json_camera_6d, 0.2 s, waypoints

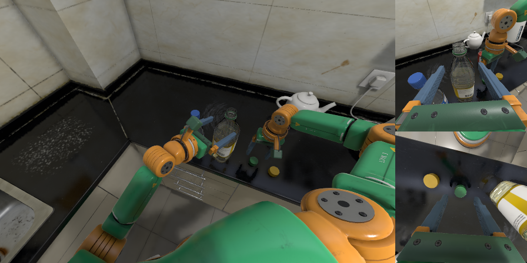R 237 90 616, -2 59 81, -96 -23 14, 61. L 71 -13 485, 68 -33 66, 70 57 -43, 80. Camera 1414, 0 -60 -80
{"right": {"position": [0.237, 0.090, 0.616], "rotation": [-0.270, 0.777, -0.569, -0.963, -0.231, 0.141], "gripper": 0.061}, "left": {"position": [0.071, -0.013, 0.485], "rotation": [0.233, -0.750, -0.619, 0.700, 0.571, -0.428], "gripper": 0.080}}

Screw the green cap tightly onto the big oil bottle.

{"right": {"position": [0.237, 0.096, 0.625], "rotation": [-0.218, 0.781, -0.585, -0.976, -0.188, 0.113], "gripper": 0.061}, "left": {"position": [0.071, -0.012, 0.485], "rotation": [0.232, -0.749, -0.620, 0.700, 0.572, -0.428], "gripper": 0.080}}
